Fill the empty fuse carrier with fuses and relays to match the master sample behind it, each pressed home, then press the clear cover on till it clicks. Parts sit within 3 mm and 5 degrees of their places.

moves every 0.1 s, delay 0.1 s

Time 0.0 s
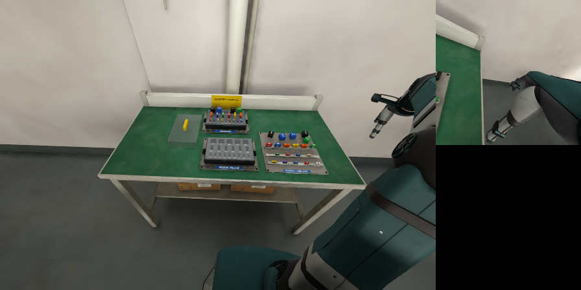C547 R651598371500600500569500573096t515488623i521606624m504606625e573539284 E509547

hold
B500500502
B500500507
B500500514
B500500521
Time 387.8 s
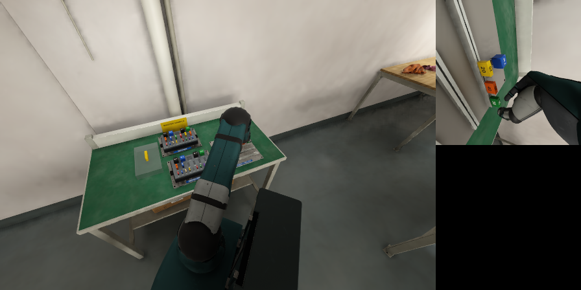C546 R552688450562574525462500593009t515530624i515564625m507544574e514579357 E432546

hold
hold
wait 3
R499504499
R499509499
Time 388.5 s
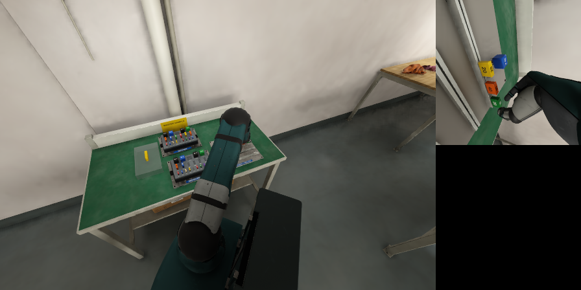C546 R552688450562574525462500592009t515530624i515564625m507544574e514580357 E432546

R499511499
R500509500
hold
R500501500
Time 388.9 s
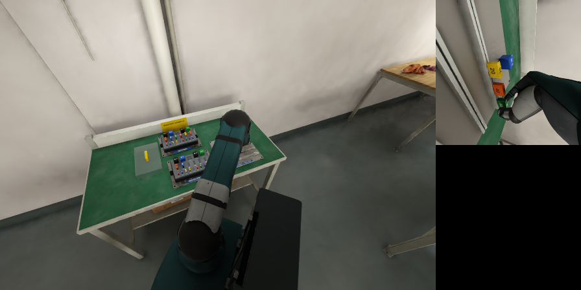C546 R552692450562574525462500592009t515530624i515564625m507544574e514582358 E432546

Rt500504500i500496500
hold
Ri500496500
Rt500503500i501496500
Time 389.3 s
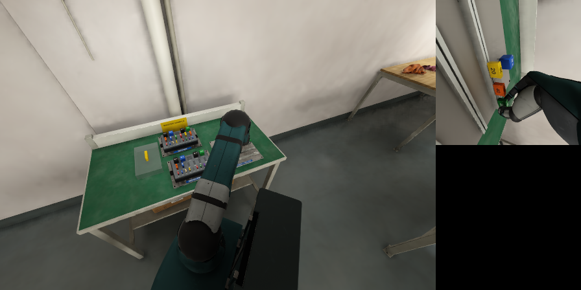C546 R552692450562574525462500592004t515533624i515561625m507544574e514582358 E432546

Rt500503500i501496500
Ri501496500
Rt499503500i500496500
Rt499500500i499500500
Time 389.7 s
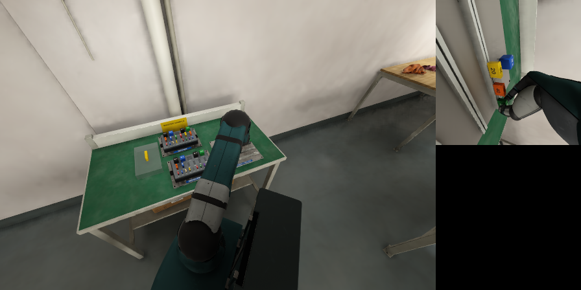C546 R552692450562574525462500592000t515535624i516558626m507544574e514582358 E432546

Rt500506498i500494497
Rt501512496i502487495m500500497
Rt502517494i503483493
Rm500500497
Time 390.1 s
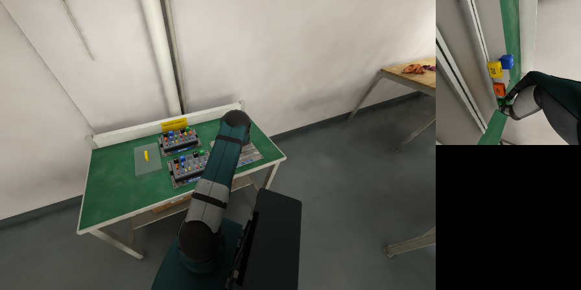C546 R552692450562574526462500592000t515537624i516556625m507544572e514582358 E432546

Rt502516494i503484493m500500497
Rm500500497
Rm500500497
R500499499m500500497
R500494499
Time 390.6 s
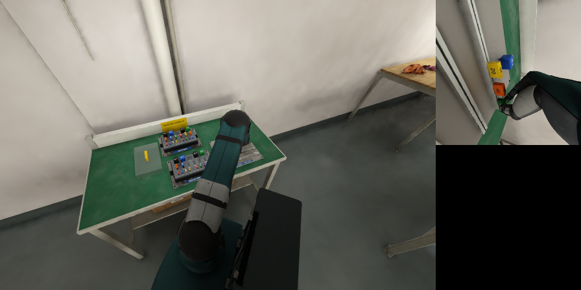C546 R552692450562574525462500592000t515538624i516556625m507544567e514582358 E432546

R500487500m500500497
R501480501
R502474504m500500497
R505470512500501501500
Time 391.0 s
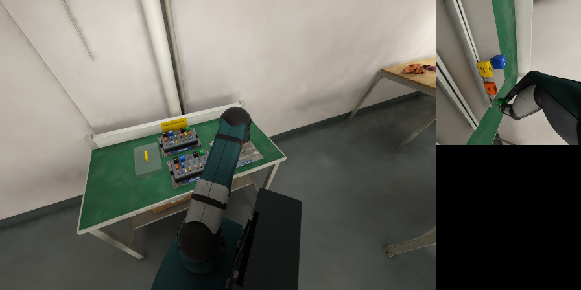C546 R552684451562574526462500592000t515538624i516556625m507544565e513577356 E432546

R509470520
R513479529
R515489535
R514496533
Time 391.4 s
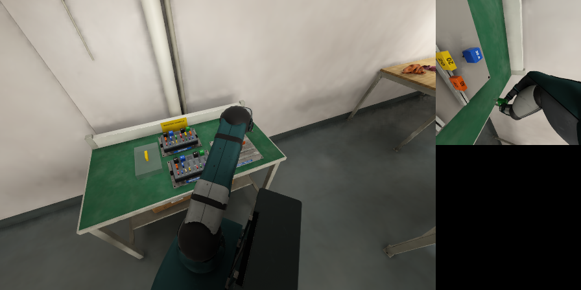C546 R557674463562575525463500593000t515538624i516556625m507544563e514581357 E432546

R512499527501500500500
R506499515
R501500505
hold
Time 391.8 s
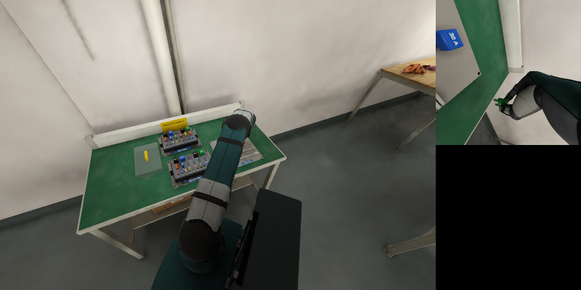C546 R561674470562574525463500593000t515538624i516556625m507544563e515588360 E432546

hold
B500500501
B497500504
B493500509
R501499499500500500500 B487500513
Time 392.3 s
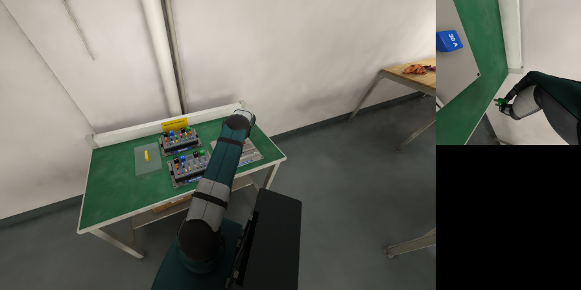C546 R561674470562574525463500593000t515538624i516556625m507544563e515588360 E432546

B481500518
B476500522
R500500500 B472500526
B467500532
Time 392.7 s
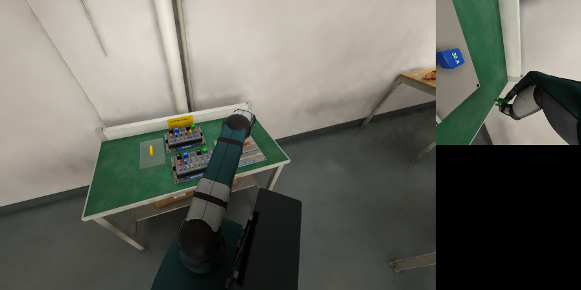C546 R561674470562574525463500593000t515538624i516556625m507544563e516588359 E432546

R499500500 B462500538
B458499545
R500500500 B454499552
B451499557
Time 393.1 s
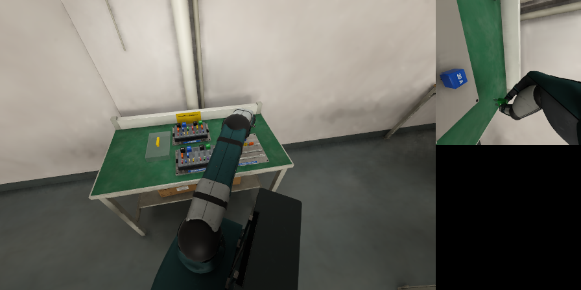C546 R560674470562574525463500593000t515538624i516556625m507544563e516588359 E432546

R500500500 B448498562
B444498569
B441498572
R501500500500500500500 B439497576
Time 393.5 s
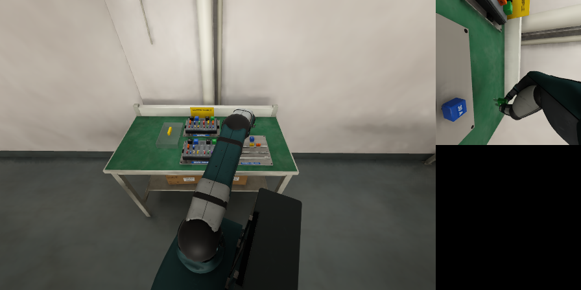C546 R560674470562574525463500593000t515538624i516556625m507544563e516588359 E432546

B438497580
B437496581
R500500500 B435496583
R499500500 B434495584
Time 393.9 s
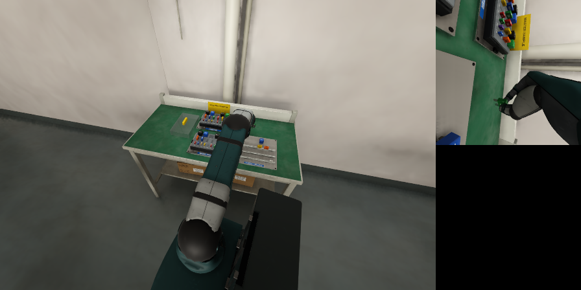C546 R560674471562574525463500593000t515538624i516556625m507544563e516588359 E432546

B435495584
B435495582
B436495580
B437495580
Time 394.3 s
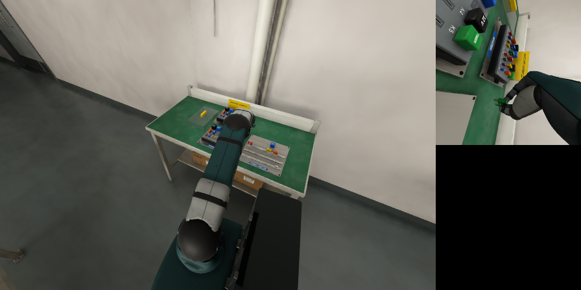C546 R560674470562574525463500593000t515538624i516556625m507544563e516588359 E432546

B439495577
B440496573
B443496570
B446496568
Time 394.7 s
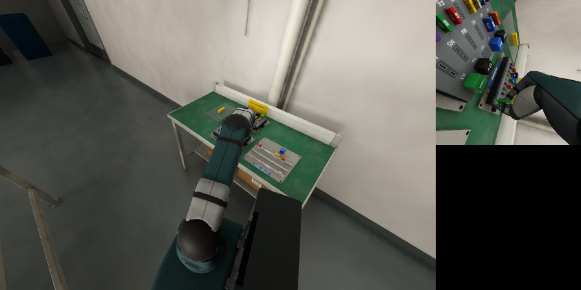C546 R560674470562574525463500593000t515538624i516556625m507544563e515588359 E432546

B450496563
B454497557
R501500500 B457497552
B461498547
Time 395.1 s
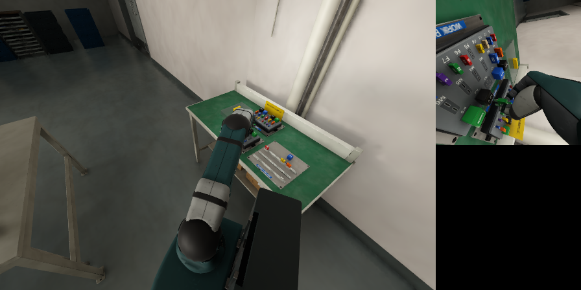C546 R560674470562574525463500593000t515538624i516556625m507544563e515588359 E432546

B466498540
B471498535
B476499528
R500500500 B481499520
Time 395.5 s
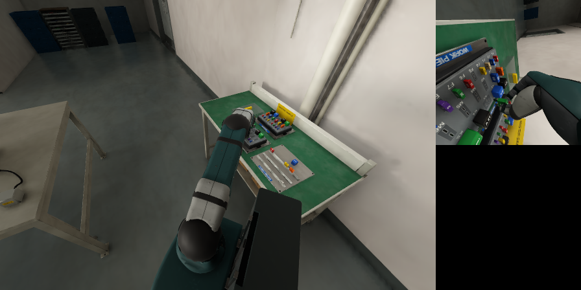C546 R560674470562574525463500593000t515538624i516556625m507544563e515588360 E432546

R501500500 B487499515
R501500500 B492499510
R500500500
hold
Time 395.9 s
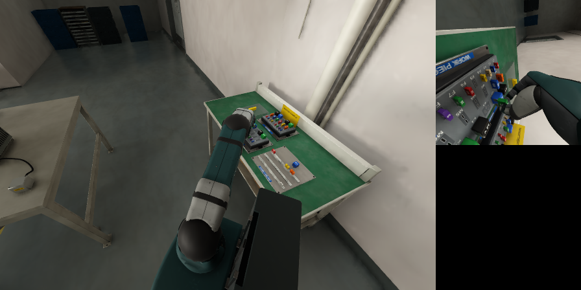C546 R561674470562574525463500593000t515538624i516556625m507544563e515588360 E432546

hold
hold
hold
hold
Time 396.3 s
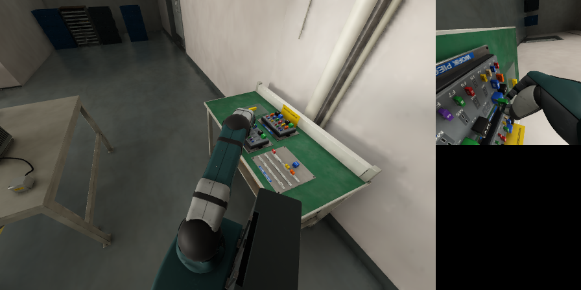C546 R561674470562574525463500593000t515538624i516556625m507544563e515588360 E432546

hold
R500500500
hold
hold
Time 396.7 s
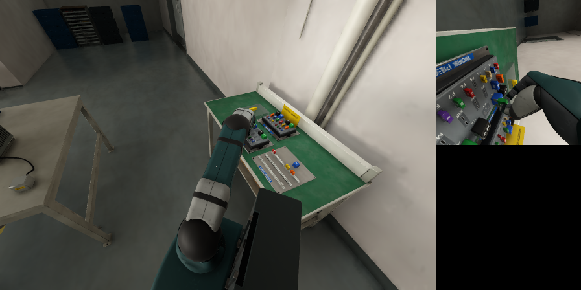C546 R561674470562574525463500593000t515538624i516556625m507544563e515588360 E432546

R495507502501499500500
R491514504
R492515504502499499500
R494511503502499499500
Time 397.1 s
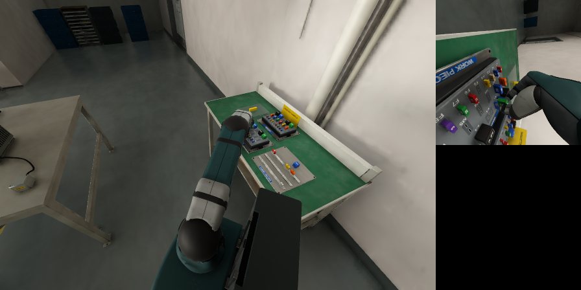C546 R558679472562573527462498592000t515538624i516556625m507544563e515591361 E432546

R495506502
hold
R499500500
hold
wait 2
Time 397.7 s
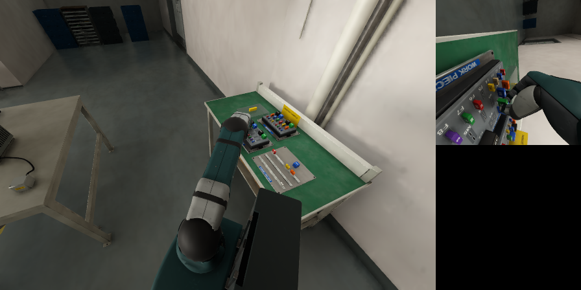C546 R557680472562573528461498592000t515538624i516556625m507544563e514592362 E432546

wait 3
R500501500
R500501500499499499500
R500501500
R499501500
R499502500
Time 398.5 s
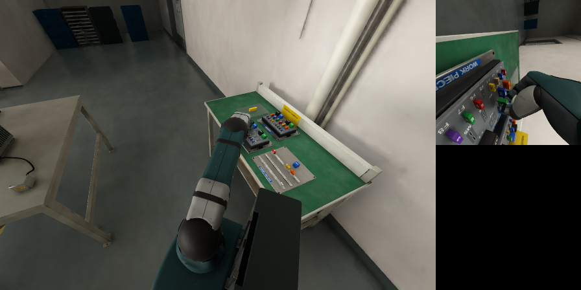C546 R557681472563573528461499592000t515538624i516556625m507544563e514593362 E432546

R500503500
hold
R500502499
R500502499
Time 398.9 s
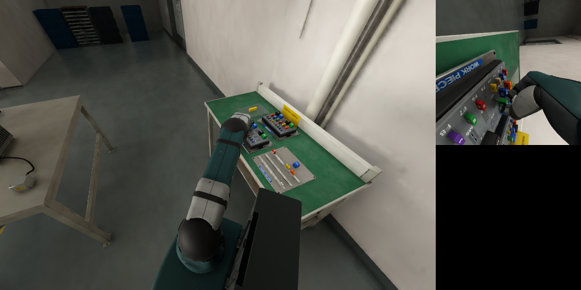C546 R557682472563573528461499592000t515538624i516556625m507544563e514593362 E432546

R500503500i503485494m500501499
hold
R500503500
hold
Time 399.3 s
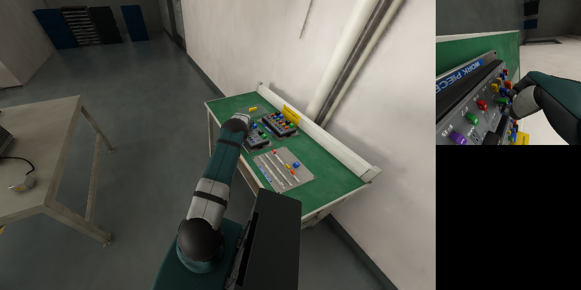C546 R557682472563573528461499592000t515538623i518556625m507545562e514594362 E432546

hold
hold
Rt503515494i501484494
hold
hold
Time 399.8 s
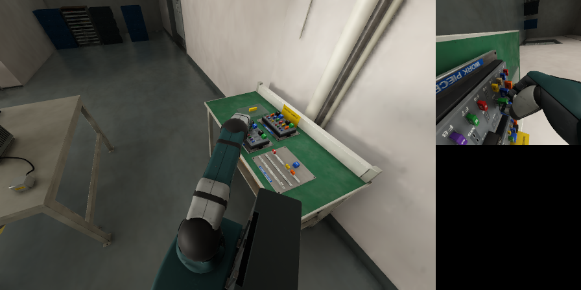C546 R557682472563573528461499592000t515538623i517557625m507545562e514594362 E432546

R501503499t505524489i505474488m500500501
R501505499t506532483i507467481
R501507498t506533482
R501508498i507466480
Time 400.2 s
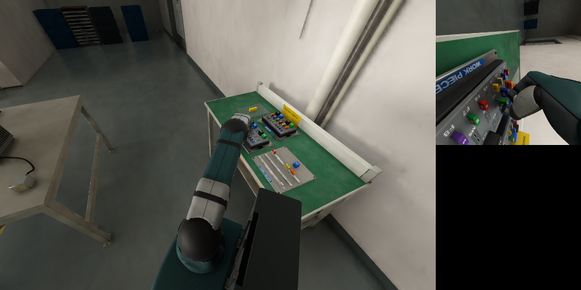C546 R557683472563573528461498592000t515539623i516556625m507545563e514594363 E432546

R501508499
R501509499m500500499
R502510498
R502512498
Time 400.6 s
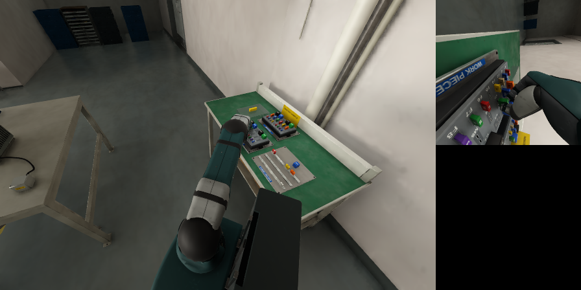C546 R557684473563572529461498592000t514540623i516556625m507545563e515595363 E432546

R502513498
R502514498
hold
Rt506532483i508465479
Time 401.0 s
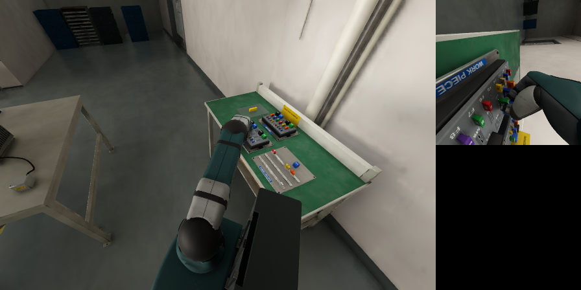C546 R557685473563572529461498592000t514540623i516556625m507545562e515596363 E432546

hold
hold
hold
R501505499t503517493i504481492
R500500500t501500500i500499500
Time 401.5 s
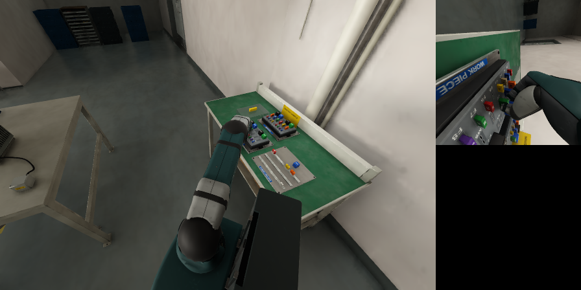C546 R557685472563572529461498592000t514540623i518557625m507545562e515596363 E432546

R500500500t499498500i499502500
Rt498496500i494504500
Ri498503499
Ri499502500
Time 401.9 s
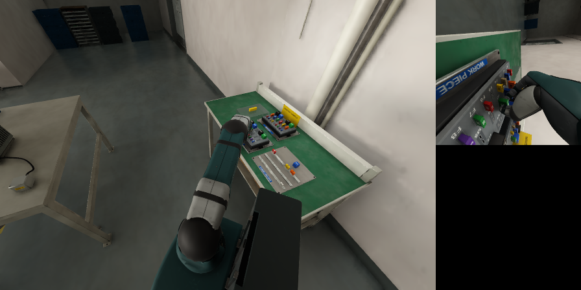C546 R557685472563573528461499592002t514535623i517560626m507545562e514596363 E432546

R500498500i498501500m500499502
R500495500t500499500m500499503
R500492500t501498501i499501500m500500502
R500489500t501495501i500503500m499499507
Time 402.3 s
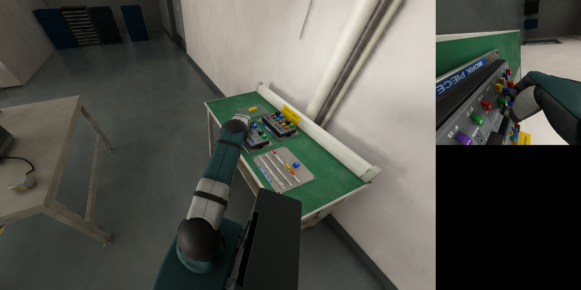C546 R557683472563573528461499592003t514534623i515561626m507544565e514594362 E432546

R499484498m499500505
R497481494
R492482483499500501500m500500502
R487487472m500500502
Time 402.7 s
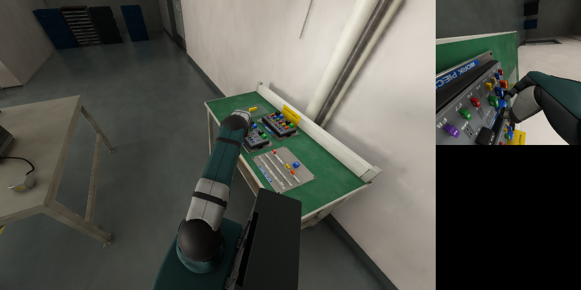C546 R555676468562573528461499592009t515530624i516564626m506544569e513585360 E432546

R485492466498500501500m500500502
R485497464m500500502
R486500468498500501500m500500502
R489501474m500500502
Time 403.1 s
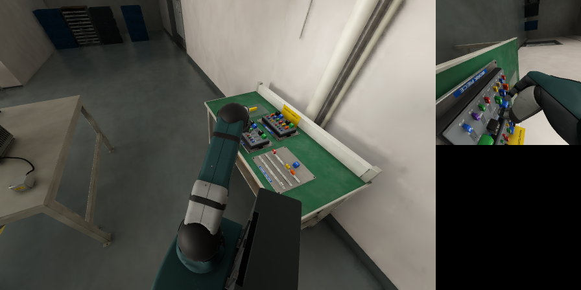C546 R548674454561574527460500592009t515530624i516564626m506544572e510572354 E432546

R494501485m500500502
R499500495499500500500m500500502
hold
hold
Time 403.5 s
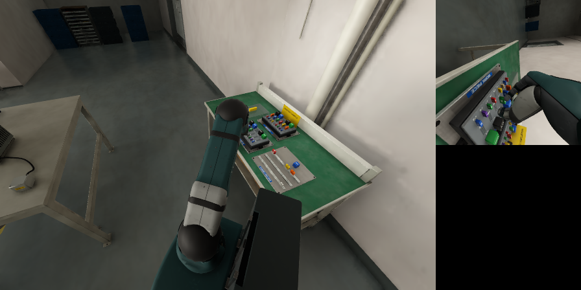C546 R547674450561575526460501592009t515530624i516564626m506543574e510569352 E432546

hold
hold
B501500499
B504500496
B509500492
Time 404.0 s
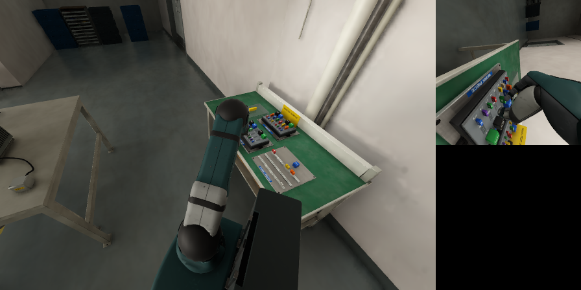C546 R547674450561575526460501592009t515530624i516564626m506543574e510569352 E432546

B515500489
B520500488
B524500487
B529500483
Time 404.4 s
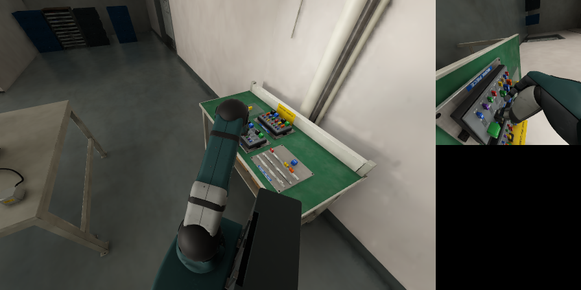C546 R547674450561575526460501592009t515530624i516564626m506543574e510569352 E432546

B533500480
B537500475
R500500500 B542500470
B546500465
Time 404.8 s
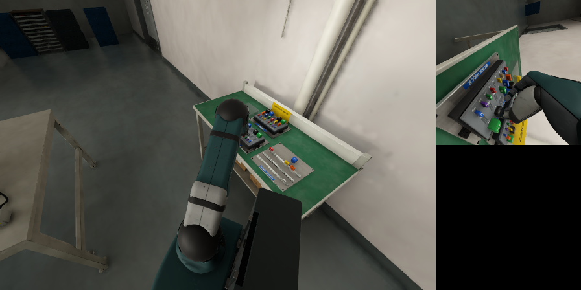C546 R547674450561575526460501592009t515530624i516564626m506543574e509569352 E432546

R500500500 B549500460
B553500456
B556499451
B559499445
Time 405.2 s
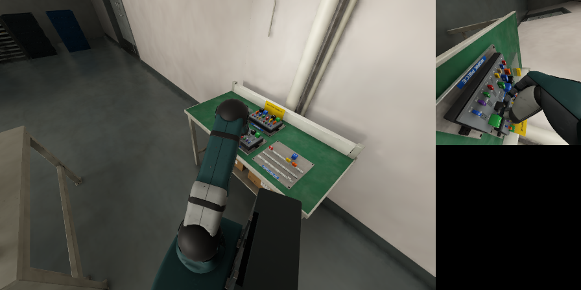C546 R547674450561575526460501592009t515530624i516564626m506543574e510569352 E432546

B562498442
B565498439
R501501500 B567497437
B568497434
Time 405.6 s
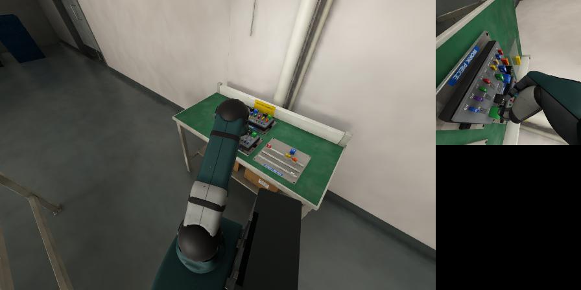C546 R547674450561575526460501592009t515530624i516564626m506543574e510569352 E432546

R501500500 B570497433
B571496432
B572496431
B573496432
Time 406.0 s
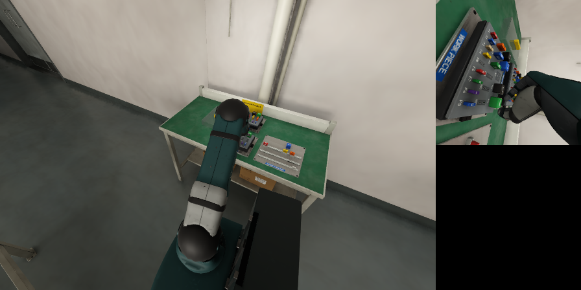C546 R548674450561575526460501592009t515530624i516564626m506543574e510569352 E432546

B574496432
B573495431
B573495431
B572495434
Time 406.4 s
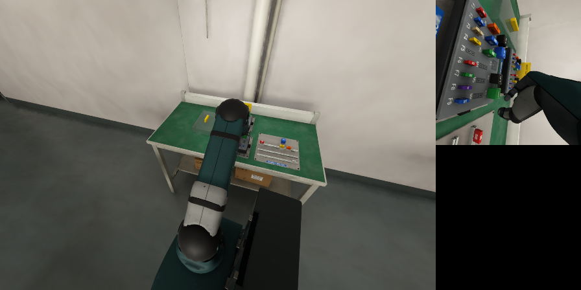C546 R548674450561575526460501592009t515530624i516564626m506543574e510569352 E432546

B571496436
B569496437
B567496437
B566496439
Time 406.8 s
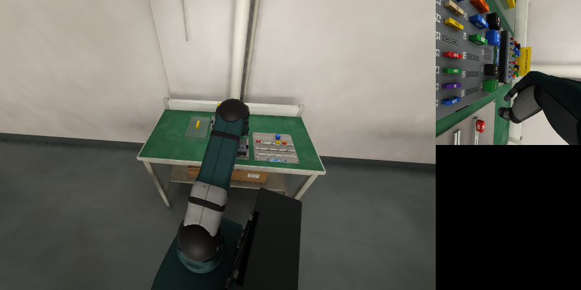C546 R548674450561575526460501592009t515530624i516564626m506543574e510569352 E432546

B564496442
B560496445
B557497448
R501500500 B554497452
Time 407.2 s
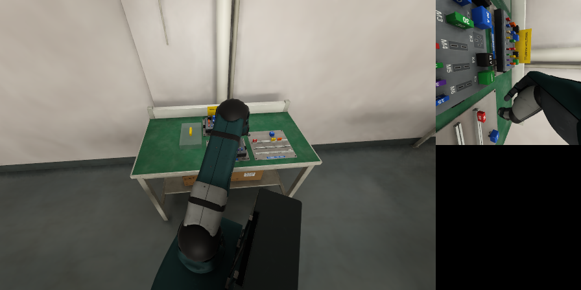C546 R547674450561575526460501592009t515530624i516564626m506543574e510569352 E432546

R499500500 B551497454
B547497458
B543498462
B538498466
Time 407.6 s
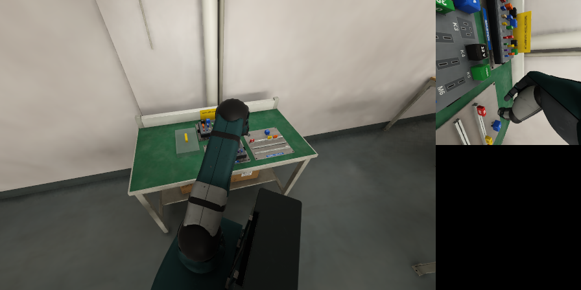C546 R547674450561575526460501592009t515530624i516564626m506543574e510569352 E432546

R500500500 B534498469
B530498474
B525499480
R500500500 B520499485
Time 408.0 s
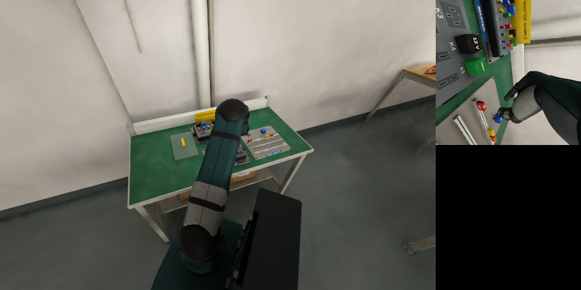C546 R547674450561575526460501592009t515530624i516564626m506543574e510569352 E432546

R499500500 B516499488
B511499491
B505499496
hold
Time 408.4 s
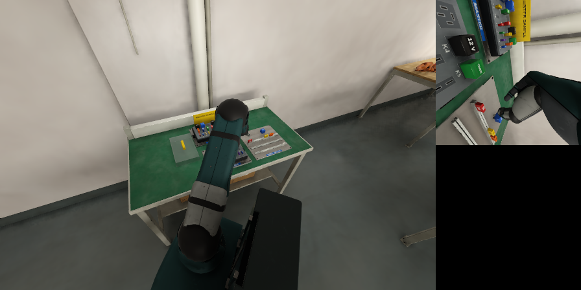C546 R547674450561575526460501592009t515530624i516564626m506543574e510569352 E432546

hold
hold
hold
hold
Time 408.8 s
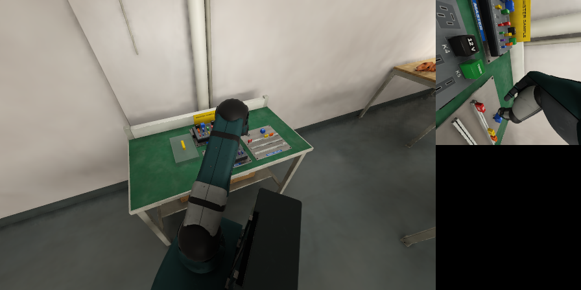C546 R547674450561575526460501592009t515530624i516564626m506543574e510569352 E432546

hold
hold
hold
R505510501
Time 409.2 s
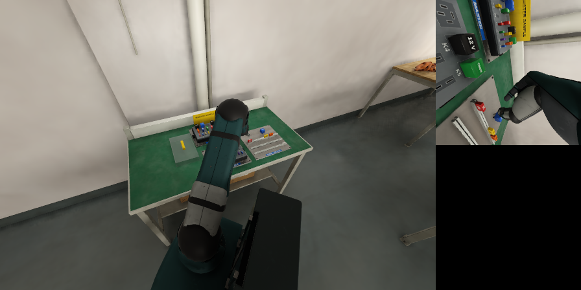C546 R547674450561575526460501592009t515530624i516564626m506543574e510569352 E432546

R511520502501501499500
R513524503501502499500
R513524503
R510519502501501499500
